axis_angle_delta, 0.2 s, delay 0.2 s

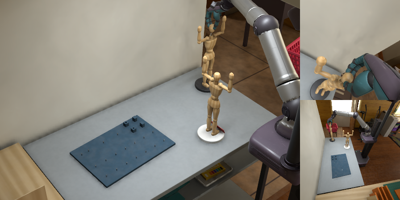R 757 -216 375, 0 3 -100, 100 -10 0, 21, tips 15 29 124, 23 65 125, 5 64 125, -10 43 56, -22 42 51. Base. Camera -703 1328 1517, 62 -49 -61, -62 -79 0

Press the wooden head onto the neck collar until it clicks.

position: 0.2 0.2 -0.8; rotation: 0.86 -0.52 0.00 0.5; gripper: 0.6; thumb: 0.3 3.0 -1.2; index: -0.2 -1.6 -0.5; middle: 0.1 -1.6 -0.7; ring: 0.0 -0.1 0.0; little: 0.1 0.0 0.0
base: 0.0 0.0 0.0
